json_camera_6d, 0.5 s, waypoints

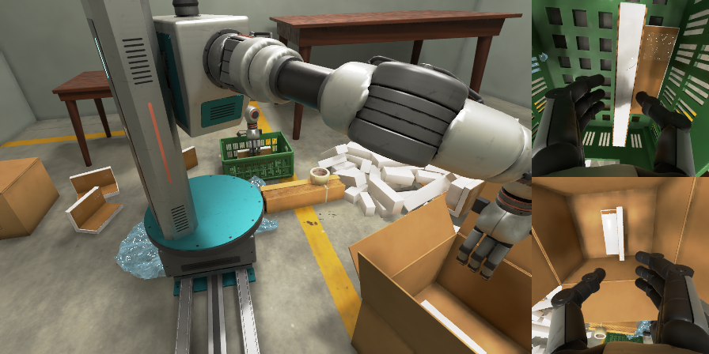R 467 177 589, 4 84 54, -86 30 -41, 44, tips 0 -31 145, 23 30 147, 0 30 147, -23 30 147. L -72 -162 1671, 4 84 53, -18 -52 83, 45, tips 0 32 144, 23 -31 146, 0 -31 146, -23 -31 147. Base. Camera 888, -3 -84 -54
{"right": {"position": [0.467, 0.177, 0.589], "rotation": [0.508, 0.446, -0.737, -0.860, 0.303, -0.410], "gripper": 0.044, "thumb": [0.000, -0.031, 0.145], "index": [0.023, 0.030, 0.147], "middle": [0.000, 0.030, 0.147], "ring": [-0.023, 0.030, 0.147]}, "left": {"position": [-0.072, -0.162, 1.671], "rotation": [-0.983, 0.126, -0.133, -0.180, -0.520, 0.835], "gripper": 0.045, "thumb": [0.000, 0.032, 0.144], "index": [0.023, -0.031, 0.146], "middle": [0.000, -0.031, 0.146], "ring": [-0.023, -0.031, 0.147]}, "base": [0.000, 0.000, 0.000]}

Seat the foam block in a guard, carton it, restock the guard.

{"right": {"position": [0.467, 0.177, 0.589], "rotation": [0.509, 0.446, -0.737, -0.860, 0.297, -0.415], "gripper": 0.044, "thumb": [0.000, -0.032, 0.145], "index": [0.023, 0.029, 0.147], "middle": [0.000, 0.030, 0.147], "ring": [-0.023, 0.029, 0.147]}, "left": {"position": [-0.073, -0.156, 1.674], "rotation": [-0.983, 0.127, -0.133, -0.180, -0.524, 0.832], "gripper": 0.038, "thumb": [0.000, 0.028, 0.144], "index": [0.023, -0.027, 0.146], "middle": [0.000, -0.025, 0.146], "ring": [-0.023, -0.025, 0.146]}, "base": [0.000, 0.000, 0.000]}
